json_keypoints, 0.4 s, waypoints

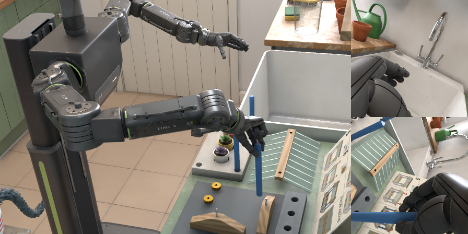R 638 -254 261, 47 -7 -88, 13 99 -1, 10, tips 13 27 105, 20 49 106, 5 49 106, -9 35 48, -18 34 44. L 447 396 206, 70 -58 -43, -68 -73 -12, 81, tips 13 10 103, 18 -89 104, 3 -90 105, -11 -90 102, -24 -88 86. Base. Camera 820 -1308 1043, -29 79 -53, 95 29 -8
{"right": {"points": [581.4, -245.3, 366.3, 635.6, -268.5, 260.7, 639.7, -238.8, 260.5], "thumb": [12.9, 26.7, 104.6], "index": [19.9, 49.3, 105.9], "middle": [5.4, 49.1, 105.7], "ring": [-8.5, 35.0, 48.2], "little": [-18.2, 34.5, 43.8]}, "left": {"points": [363.3, 465.1, 257.3, 412.9, 359.2, 200.1, 480.9, 432.3, 212.3], "thumb": [12.6, 10.3, 103.3], "index": [17.7, -89.0, 104.3], "middle": [3.3, -89.5, 105.2], "ring": [-10.5, -90.1, 102.1], "little": [-23.6, -87.9, 85.7]}, "base": [0.0, 0.0, 0.000]}

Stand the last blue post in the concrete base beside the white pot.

{"right": {"points": [465.7, -157.3, 335.2, 520.3, -154.8, 227.9, 516.1, -135.3, 228.1], "thumb": [12.8, 36.7, 102.6], "index": [19.0, 44.8, 104.5], "middle": [5.1, 43.7, 103.5], "ring": [-8.8, 34.3, 48.7], "little": [-17.9, 34.5, 43.7]}, "left": {"points": [363.5, 464.9, 257.3, 413.1, 359.1, 200.0, 481.1, 432.3, 212.2]}, "base": [0.1, 0.0, 0.000]}
